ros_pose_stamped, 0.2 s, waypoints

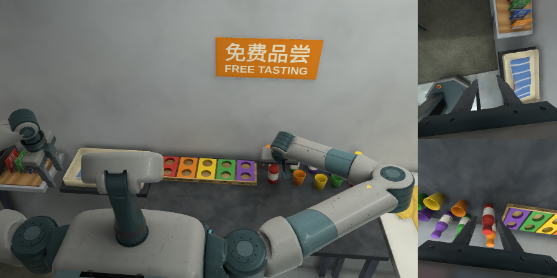R 636 -365 90, 50 -1 -87, 1 100 0, 59. L 438 399 189, 18 0 -98, 98 -1 18, 59. Base. Camera -409 -211 1076, 77 7 -63, 9 -100 -1
right_pose: {position: {x: 0.6358, y: -0.3650, z: 0.0895}, orientation: {x: 0.004, y: 0.966, z: -0.002, w: 0.258}}
right_gripper: {position: 0.0591}
left_pose: {position: {x: 0.4379, y: 0.3991, z: 0.1891}, orientation: {x: 0.708, y: 0.700, z: 0.063, w: 0.062}}
left_gripper: {position: 0.0590}
base: {forward: 0.0000, left: 0.0000, turn_left: 0.000}

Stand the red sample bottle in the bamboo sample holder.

right_pose: {position: {x: 0.6437, y: -0.3647, z: 0.0755}, orientation: {x: 0.004, y: 0.966, z: -0.002, w: 0.259}}
left_pose: {position: {x: 0.4381, y: 0.3989, z: 0.1893}, orientation: {x: 0.708, y: 0.700, z: 0.068, w: 0.064}}
base: {forward: 0.0003, left: 0.0009, turn_left: 0.000}
